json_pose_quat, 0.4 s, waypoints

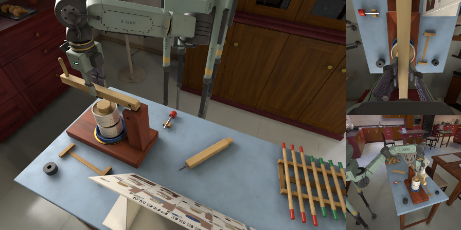R 756 -91 1071, 0 -1 -100, 100 -2 0, 23. Base. Camera 1126 335 1518, -62 -25 -75, -41 91 3
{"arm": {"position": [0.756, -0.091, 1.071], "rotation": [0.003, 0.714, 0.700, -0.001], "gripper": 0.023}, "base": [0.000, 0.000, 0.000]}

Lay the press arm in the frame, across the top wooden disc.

{"arm": {"position": [0.756, -0.091, 1.050], "rotation": [0.001, 0.717, 0.697, -0.003], "gripper": 0.013}}
